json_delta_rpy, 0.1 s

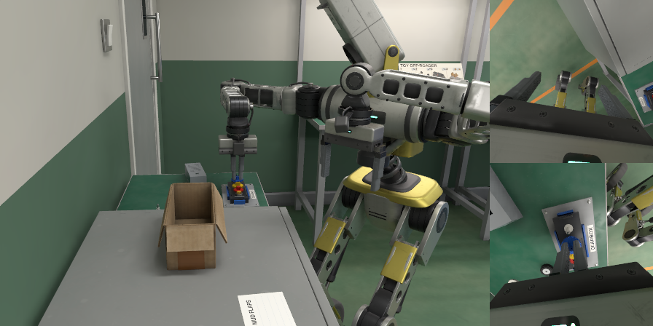R 293 -303 62, 0 -1 -100, -76 65 0, 9. L 385 121 189, 0 0 -100, 0 -100 0, 110. Base. Camera 1168 551 503, -69 -65 -31, -69 73 1

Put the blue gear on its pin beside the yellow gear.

{"right": {"position": {"x": 0.3, "y": 0.1, "z": -2.9}, "grip": 0.00}}
